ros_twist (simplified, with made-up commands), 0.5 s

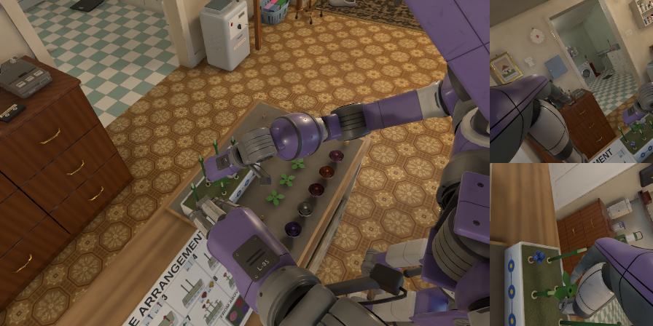R 581 78 157, 27 -32 -91, 76 65 -1, 14, tips 15 27 125, 15 68 125, 6 43 70, -10 40 63. L 343 350 501, 40 -27 -88, -83 29 -47, 96, tips 15 12 123, 21 -106 124, 4 -106 125, -13 -107 122. Base. Camera 223 503 909, 33 -52 -78, -88 -46 -7

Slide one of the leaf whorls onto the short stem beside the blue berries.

right_twist: {linear: {x: 0.003, y: 0.001, z: -0.016}, angular: {x: 0.00, y: 0.00, z: 0.00}}
right_gripper: {position: 0.000}
right_thumb: {thumb_x: 0.000, thumb_y: 0.000, thumb_z: 0.000}
right_index: {index_x: 0.000, index_y: 0.000, index_z: 0.000}
right_middle: {middle_x: 0.000, middle_y: 0.000, middle_z: 0.000}
right_ring: {ring_x: 0.000, ring_y: 0.000, ring_z: 0.000}
left_twist: {linear: {x: 0.000, y: 0.000, z: 0.000}, angular: {x: 0.00, y: 0.00, z: 0.00}}
left_gripper: {position: 0.096}
left_thumb: {thumb_x: 0.000, thumb_y: 0.000, thumb_z: 0.000}
left_index: {index_x: 0.000, index_y: 0.000, index_z: 0.000}
left_middle: {middle_x: 0.000, middle_y: 0.000, middle_z: 0.000}
left_ring: {ring_x: 0.000, ring_y: 0.000, ring_z: 0.000}
cmd_vel: {linear: {x: 0.000, y: 0.000}, angular: {z: 0.000}}
